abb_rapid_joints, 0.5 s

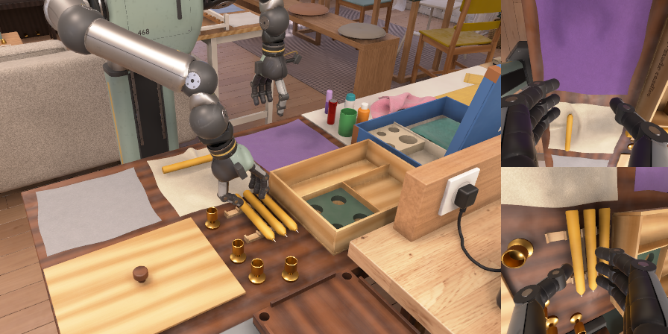R joints 98 13 -116 55 -55 34 56, 695 -60 880, 2 37 -93, 6 92 38, 31, tips 0 -25 145, 23 23 146, 0 23 146, -23 23 147. L joints 122 37 -116 120 -72 18 -13, 460 175 955, 0 0 -100, 100 -6 0, 70, tips 0 45 145, 23 -42 147, 0 -42 147, -23 -42 147. Torso joints 677. Base. Camera 1394 -515 1505, -70 46 -55, 55 83 0
T_ROB_R: MoveAbsJ [98.3,13.3,-116.4,55.1,-54.7,34.5,55.5], vmax, fine, tool0;
T_ROB_R: g_MoveTo 30.6;
T_ROB_R: Set_thumb [0.0,-25.2,145.3];
T_ROB_R: Set_index [23.0,23.2,146.5];
T_ROB_R: Set_middle [0.0,23.1,146.3];
T_ROB_R: Set_ring [-23.0,22.8,146.5];
T_ROB_L: MoveAbsJ [121.6,37.3,-116.1,119.8,-72.2,18.3,-13.5], vmax, fine, tool0;
T_ROB_L: g_MoveTo 70.0;
T_ROB_L: Set_thumb [0.0,45.2,145.3];
T_ROB_L: Set_index [23.0,-42.5,146.8];
T_ROB_L: Set_middle [0.0,-42.5,146.8];
T_ROB_L: Set_ring [-23.0,-42.5,146.8];
Set_torso [677.1];
Set_base [0.0,0.0,0.0];

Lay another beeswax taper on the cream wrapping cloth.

T_ROB_R: MoveAbsJ [95.1,9.9,-118.6,47.9,-52.8,36.6,53.3], vmax, fine, tool0;
T_ROB_R: g_MoveTo 30.5;
T_ROB_R: Set_thumb [0.0,-25.7,145.2];
T_ROB_R: Set_index [23.0,23.4,146.5];
T_ROB_R: Set_middle [0.0,23.0,146.4];
T_ROB_R: Set_ring [-23.0,22.1,146.6];
T_ROB_L: Set_thumb [0.0,44.8,145.3];
T_ROB_L: Set_index [23.0,-42.8,146.9];
T_ROB_L: Set_middle [0.0,-42.8,146.9];
T_ROB_L: Set_ring [-23.0,-42.8,146.9];
